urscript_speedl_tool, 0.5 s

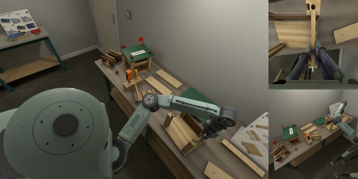R 410 745 267, 0 100 1, 48 1 -88, 9. Base. Camera 957, 0 76 65, 100 0 0

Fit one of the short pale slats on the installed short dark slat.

speedl(in_tool([0.000, -0.001, 0.030, 0.00, 0.00, 0.00]), a=5)
rq_move(240)
set_base([0.000, 0.000, 0.000])
